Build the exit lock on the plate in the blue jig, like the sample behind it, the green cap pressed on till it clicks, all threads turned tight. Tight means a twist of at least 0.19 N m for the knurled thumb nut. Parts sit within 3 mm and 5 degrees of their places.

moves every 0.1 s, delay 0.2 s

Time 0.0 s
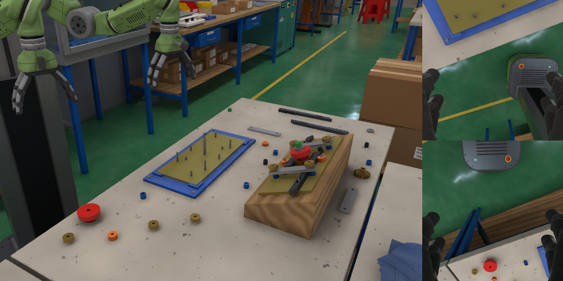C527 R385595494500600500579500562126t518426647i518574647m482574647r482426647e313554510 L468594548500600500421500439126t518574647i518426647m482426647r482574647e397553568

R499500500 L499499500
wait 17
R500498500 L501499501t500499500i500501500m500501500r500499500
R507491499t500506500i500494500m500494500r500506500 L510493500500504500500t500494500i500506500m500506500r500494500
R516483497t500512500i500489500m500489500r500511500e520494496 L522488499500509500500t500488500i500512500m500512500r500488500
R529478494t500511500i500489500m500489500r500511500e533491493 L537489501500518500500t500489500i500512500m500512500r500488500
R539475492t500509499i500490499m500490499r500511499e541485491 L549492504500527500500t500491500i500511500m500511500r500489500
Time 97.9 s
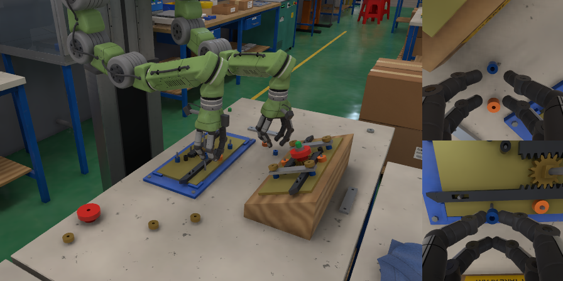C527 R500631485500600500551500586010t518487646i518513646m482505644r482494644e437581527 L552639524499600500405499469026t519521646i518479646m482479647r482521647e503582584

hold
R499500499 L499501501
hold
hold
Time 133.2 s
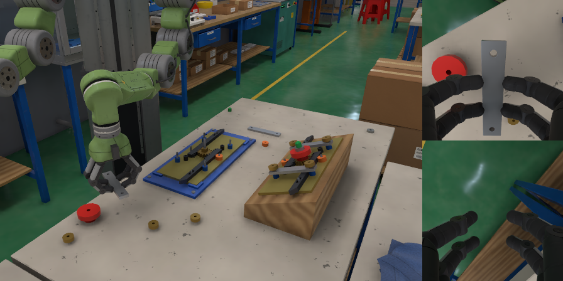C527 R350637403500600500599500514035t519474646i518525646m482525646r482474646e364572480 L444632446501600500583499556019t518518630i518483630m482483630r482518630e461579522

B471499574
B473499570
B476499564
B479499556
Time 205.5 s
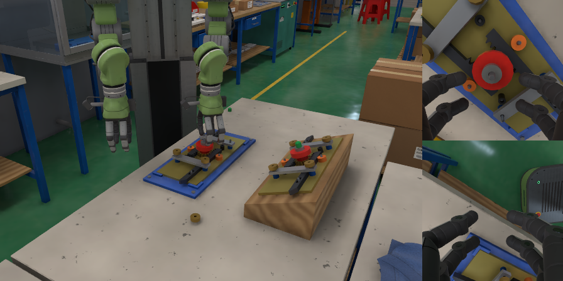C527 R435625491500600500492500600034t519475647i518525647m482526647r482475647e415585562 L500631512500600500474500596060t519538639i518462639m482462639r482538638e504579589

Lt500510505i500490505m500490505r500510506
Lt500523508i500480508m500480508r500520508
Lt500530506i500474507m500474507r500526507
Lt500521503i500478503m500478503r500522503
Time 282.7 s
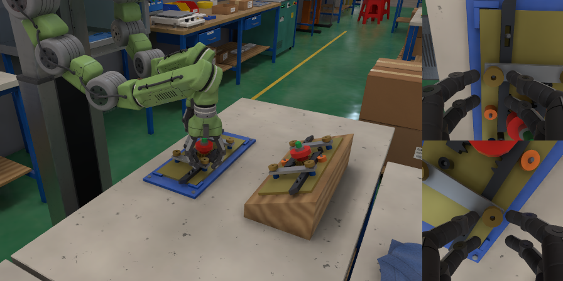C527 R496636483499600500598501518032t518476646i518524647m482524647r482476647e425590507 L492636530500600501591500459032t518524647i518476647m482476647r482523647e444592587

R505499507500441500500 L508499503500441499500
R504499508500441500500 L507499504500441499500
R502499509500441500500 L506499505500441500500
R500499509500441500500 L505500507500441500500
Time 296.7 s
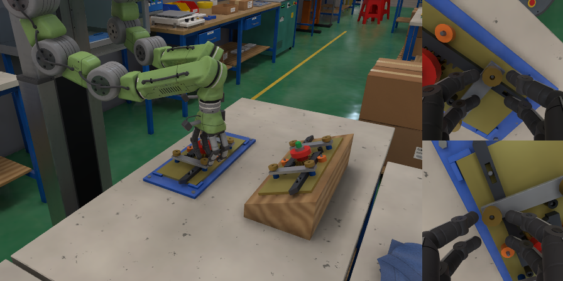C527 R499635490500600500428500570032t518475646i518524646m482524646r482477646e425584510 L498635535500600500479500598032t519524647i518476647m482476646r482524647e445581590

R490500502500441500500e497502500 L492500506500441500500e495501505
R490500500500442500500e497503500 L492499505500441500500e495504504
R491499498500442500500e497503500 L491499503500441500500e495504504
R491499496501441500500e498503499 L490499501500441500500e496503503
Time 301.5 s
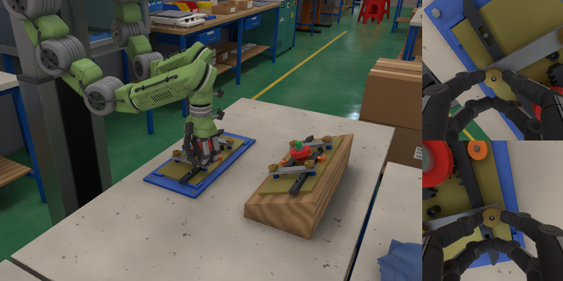C527 R493636484500600500570500428018t517482646i518516646m482505642r482495642e423595508 L491636533500600500540500408018t520518647i518484647m482494643r482505643e442596589

Rt501500500i500499500m500499500r500500501 L496499502500513500500t498483493i501520491m500510495r500490495
Rt500499500i500501500m500501500r500499500 Lt499484494i501520492m500509496r500491496
Rt500498500i500501500m500501500r500499500 Lt499483493i501521491m500511495r500490495
Ri500501499m500502499r500499499 Li502521491
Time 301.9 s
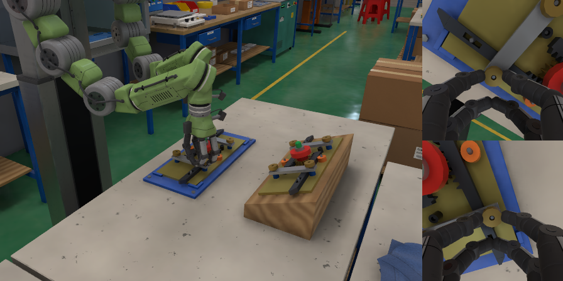C527 R492636484500600500565500424021t517481646i518518647m482506643r482494643e422595508 L490636534500600500510500401018t519518647i518484647m482494643r482505643e442597590

Rt500498500i500501500m500502500r500498500 Li502521491m500510495
Rt501495500i500504500m500510502r500489502 Li502521491
Ri500505500m500512503r500487503 Li502521491
Rt501498500i500504500m500512503r500487503 Li502521491
Ri500502500m500508502r500492502 Li502521491
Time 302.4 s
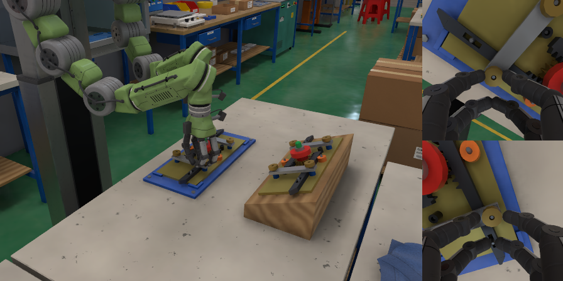C527 R492636484500600500564500423028t517477646i518521646m482512643r482488643e422595508 L490636534500600500510500401018t519518647i518484647m482494643r482505643e442597590

Rt501501500r500495501 Lt499491497i501511496m500505498r500495498
Rm500503501r500497501 Lt500501500i500501500m500501500r500499500
Li500499500m500499500r500501500
Lt500502500i500499500m500498500r500502500
Li500498500m500498500r500502500
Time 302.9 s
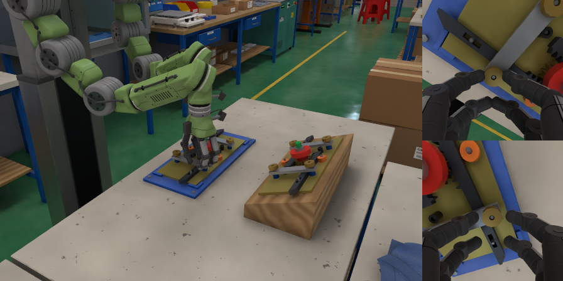C527 R492636484500600500564500423032t518476646i518524646m482522646r482477646e422595508 L490636534500600500510500401020t519518647i518483647m482493643r482506643e442597590

L499500500t500502500i500497500m500497500r500503500
Lt500506499i500493499m500489501r500512501
Lt499505499i500495499m500488502r500513502
Lt499502499m500489502r500512502
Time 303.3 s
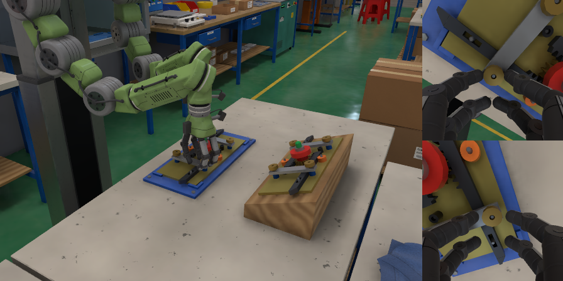C527 R492636484500600500564500423032t519476646i518524646m482523646r482476646e422595508 L489636534500600500510500401025t519521647i518480647m482490644r482509644e442597590

Li500499500m500493502r500507502
Lr500504501
Lm500497501
hold
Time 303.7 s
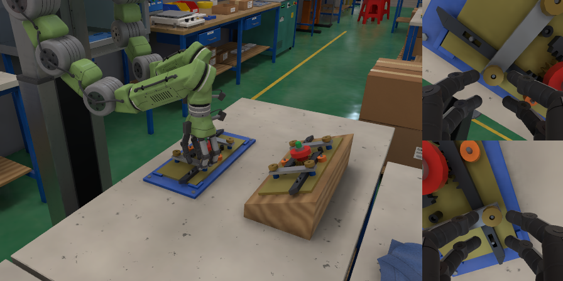C527 R492636484500600500564500423032t519476646i518524646m482523646r482476646e422595508 L489636534500600500510500401033t518525646i518476646m482478646r482522646e442597590

hold
L500498498500482500500r500501500
L501498495500462500500
L502499494500455500500
L503499495500455500500
L504499495500454500500
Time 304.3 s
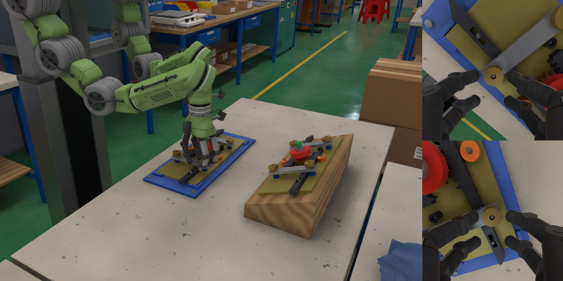C527 R492636484500600500564500423032t519476646i518524646m482523646r482476646e422595508 L490635533500600500537500407033t518524646i518476646m482476646r482524646e442596589

L505499496500454500500t500498500i500503500m500503500r500498500
L505500498500455500500t500492500i500508500m500508500r500493500
L505500499500458499500t500494500i500505500m500505500r500495500
L503499499500474499500t500494498i500510497m500509497r500491497
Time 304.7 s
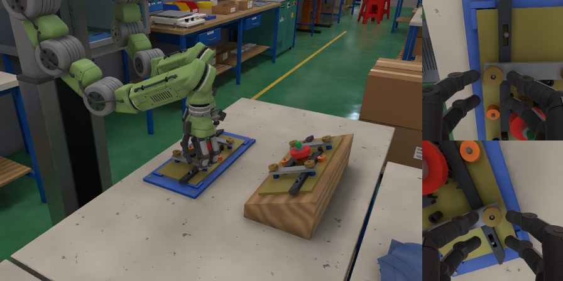C527 R492636484500600500564500423032t519476646i518524646m482523646r482476646e422595508 L492635530500600500588501452032t518524646i518476646m482476646r482524646e444591587

L500499500499491500500t500487495i500519492m500519492r500481493
Lt500479490i500530484m500529485r500472486
Lt500479490i500530484r500476487
L499499500500502500500t500477489i500532484m500519490r500481490
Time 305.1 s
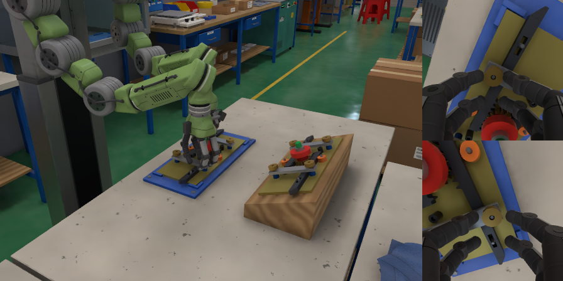C527 R492636484500600500564500423032t519476646i518524646m482523646r482476646e422595508 L494636530500600500600500491021t518519646i518482646m482488644r482513644e444589587

L497499500500513500500t500477490
L495499501500525500500
L494499501500530500500
L494499500500531500500
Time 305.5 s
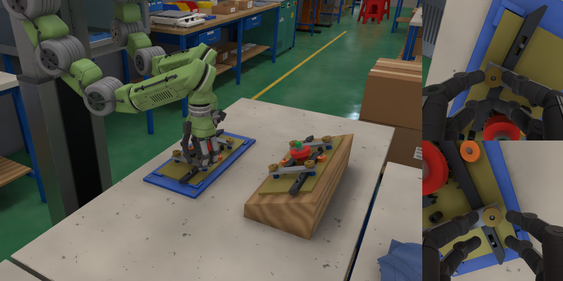C527 R492636484500600500564500423032t519476646i518524646m482523646r482476646e422595508 L493636530500600500599500483018t519517645i518483645m482495641r482506641e444590587

L494499500500531500500
Re501499500 L494499501500531500500e499509500
L494499503500532500500
L495499504500532500500
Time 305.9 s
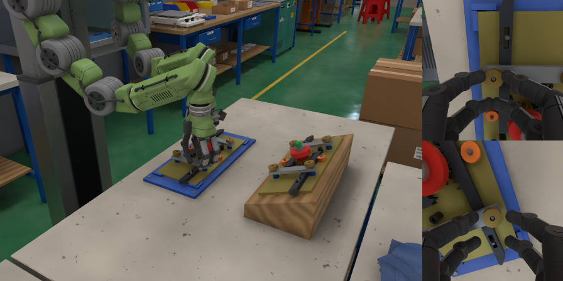C527 R492636484499600500564500423032t519476646i518524646m482523646r482476646e422595508 L492636531500600500582500442017t519517646i518484645m482495641r482506641e443592588

L497500505500531500500
L497500505500531500500
L497499505500531500500
L496500503500529501500
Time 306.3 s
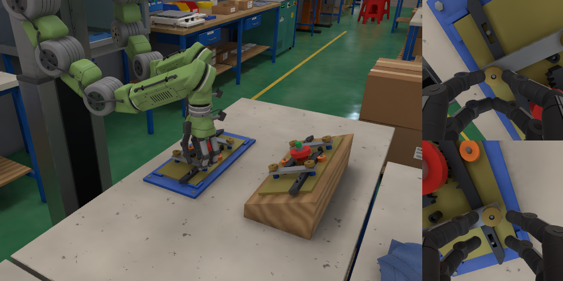C527 R492636484500600500564500423032t519476646i518524646m482523646r482476646e422595508 L490636532500600500547500412018t520517646i518483646m482495641r482506641e442595589

L495500502500518500500i501529485
L494499500500507500500t499483493i501523490m500514493r500486493
Lt499494498i500508497m500505498r500495498
Lt499501500i500499500m500499500r500501500
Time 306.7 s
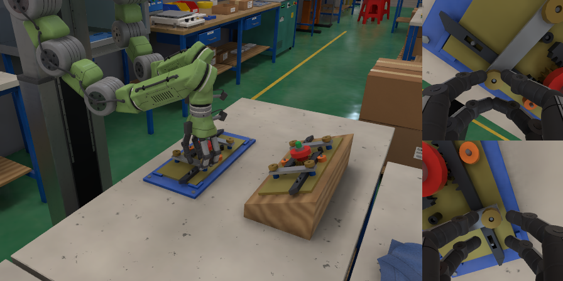C527 R493636484499600500564500423032t519476646i518524646m482523646r482476646e422595508 L491636534500600500511500401015t520517646i518485645m482495641r482506641e442597590

Lt499502500r500501500
Lt499502500i500499500m500499500r500501500
Lt500501500i500499500m500498500r500502500
Lt500504500i500496500m500493501r500507501
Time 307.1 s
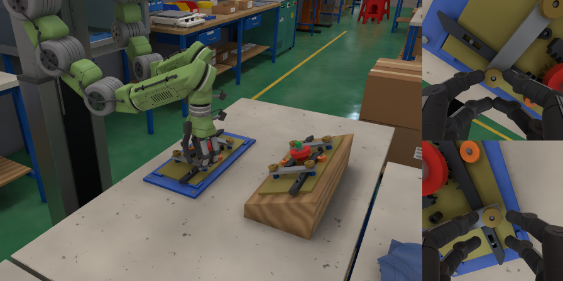C527 R492636484500600500564500423032t519476646i518524646m482523646r482476646e422595508 L490636534500600500509500400021t520519646i518482646m482494642r482508642e442597590

Lt499505500i500495500m500488503r500511503
Lt499503500i500495500m500487503r500512503
Li500497500m500490503r500509503
Lm500493502r500506502
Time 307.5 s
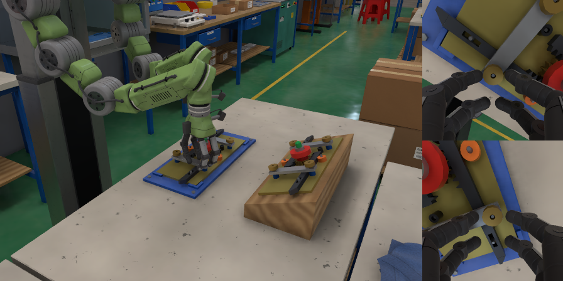C527 R492636484500600500564500423032t519476646i518524646m482523646r482476646e422595508 L489636534500600500509500400028t520523646i518479646m482488643r482513643e442597590

Lt499500500
hold
Lr500501500
Lr500501500
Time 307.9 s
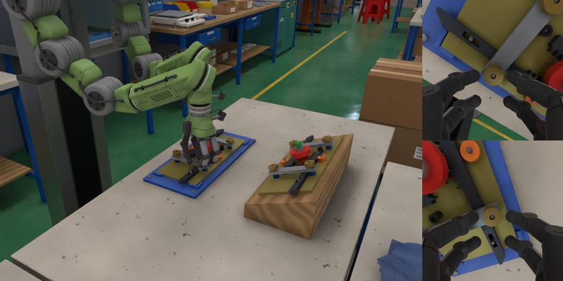C527 R492636484500600500564500423032t519476646i518524646m482523646r482476646e422595508 L489636534500600500509500400032t518524646i518476646m482477646r482523647e442597590

R499498500 L500498501
R496490496500501499500 L503488505500498500500
R491481491500503499500 L508477510500496500500
R484475484500505500500e499497497 L518472521500492500500e506477504
R478472477500507501500t500497500i500503500m500504500r500496500 L528472532500488500500t500503500i500497500m500496500r500504500
R475470472500509500500t500491500i500509500m500510500r500491500 L534472538500485500500t500509500i500491500m500490500r500509500
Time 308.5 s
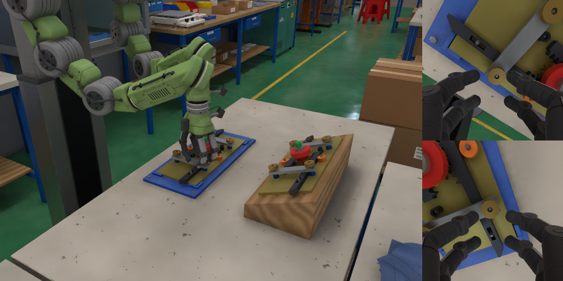C527 R491632482501600500563499422032t519476646i518524646m482523646r482476646e421594507 L491631536500600500512500401032t518524646i518476646m482477646r482524647e443594590

R473471471500510501500m500509500 L536473540501485500500r500509500
R475473472500509501500 L534475537501486500500
R478478475500508501500 L529479532501487499500
R483485481500506500500 L523486525501490499500
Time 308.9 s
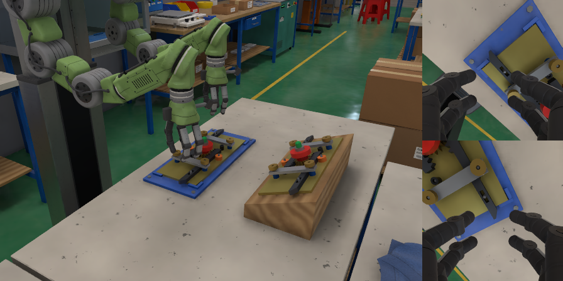C527 R481620471500600500552500415045t519469646i518531646m482531646r482470646e416585503 L505619551499600500532500405046t518531646i518470646m482470646r482530647e447584594

R488491487500504500500 L516492518500493499500
R493495493 L507497510
Re499494499 Le499490501
L499499501501500500500
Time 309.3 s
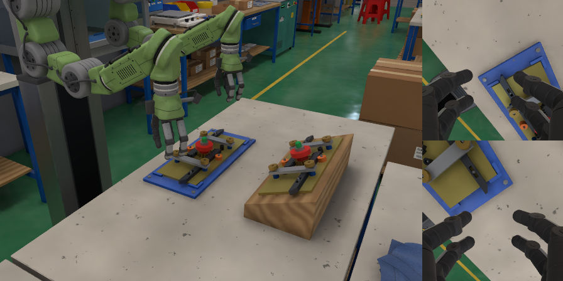C527 R473613462501600500544500410050t519467646i518533646m482533646r482468646e412579501 L516613562500600500547500412050t518533646i518467646m482467646r482533647e452578596

L499499500
hold
hold
hold
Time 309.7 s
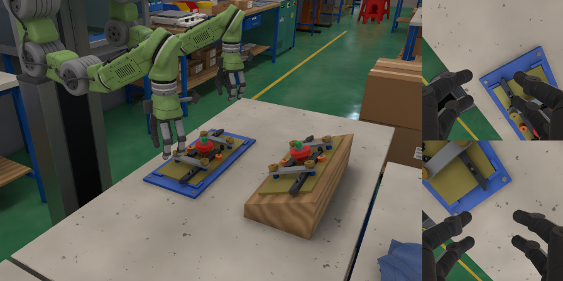C527 R473613461500600500544500410050t519467646i518533646m482533646r482467646e412577501 L517612563500600500547500412050t518533646i518467646m482467646r482533647e452578596

hold
hold
hold
hold
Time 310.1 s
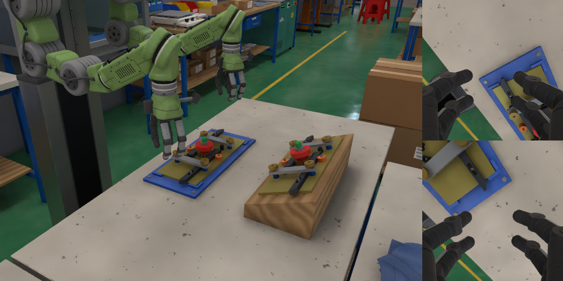C527 R473613461500600500544500410050t519467646i518533646m482533646r482467646e412577501 L517613563500600500547500412050t518533646i518467646m482467646r482533647e452578596

hold
hold
hold
hold
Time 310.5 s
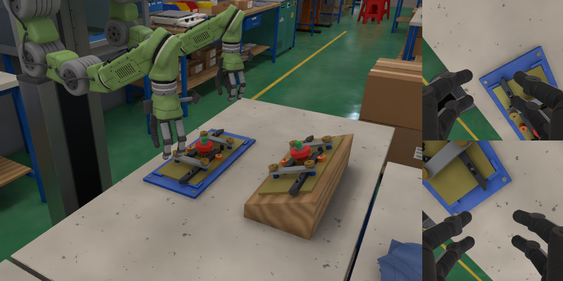C527 R473613461500600500544500410050t519467646i518533646m482533646r482467646e412577501 L517613563500600500547500412050t518533646i518467646m482467646r482533647e452578596

done
